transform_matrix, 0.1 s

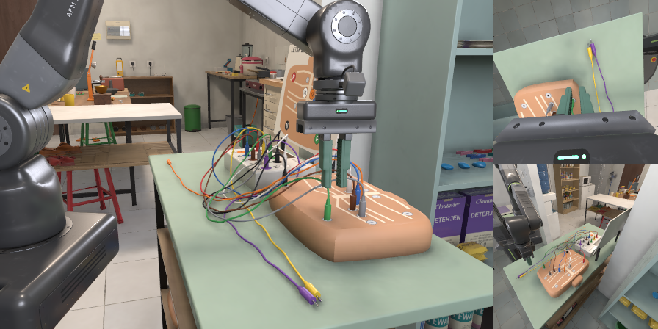R 75 -525 150, -10 -2 -99, -24 97 0, 13. Camera -551 -450 342, 96 9 -26, 10 -100 0
matrix: -0.966 -0.238 -0.100 0.075 -0.237 0.971 -0.021 -0.525 0.102 0.004 -0.995 0.150; gripper: 0.013

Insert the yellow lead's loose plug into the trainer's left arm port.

matrix: -0.886 -0.313 -0.343 0.059 -0.295 0.950 -0.105 -0.496 0.359 0.009 -0.933 0.139
